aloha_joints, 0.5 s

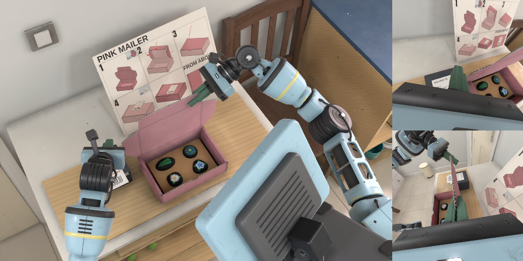R joints 125 25 -64 55 -56 75 -56, 684 -82 249, 10 87 -49, 99 -9 4, 2. L joints 117 40 -62 85 -104 60 8, 720 180 202, 66 -47 -59, -57 -82 0, 0. Torso joints 307. Base. Camera 41 391 1355, 42 -33 -85, -58 -82 3
[2.042, 0.696, -1.074, 1.486, -1.823, 1.044, 0.139, 0.00, 2.179, 0.432, -1.115, 0.951, -0.983, 1.304, -0.972, 0.02, 0.307, 0.000, 0.000, 0.000]

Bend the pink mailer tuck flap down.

[2.042, 0.696, -1.074, 1.484, -1.823, 1.044, 0.138, 0.00, 2.111, 0.565, -1.105, 1.271, -1.135, 1.057, -1.077, 0.00, 0.307, 0.000, 0.000, 0.000]
